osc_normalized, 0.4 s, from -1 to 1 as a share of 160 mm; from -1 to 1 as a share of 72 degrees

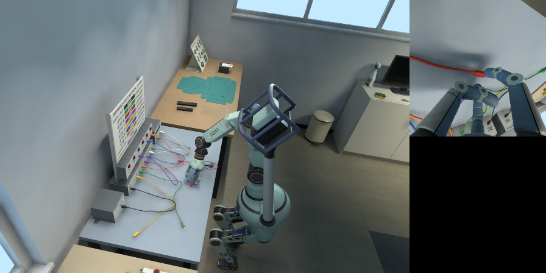R 340 60 27, 10 38 -92, 26 88 40, 32, tips 0 27 107, 20 11 147, -20 11 146. Base. Camera 212 1174 1236, 6 -79 -61, -98 -16 10

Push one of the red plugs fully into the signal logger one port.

[-0.001, -0.004, -0.093, 0.011, -0.005, 0.014, 0.55, 0.000, 0.000, 0.000, 0.000, 0.000, 0.000, 0.000, 0.000, 0.000, 0.000, 0.000, 0.000]
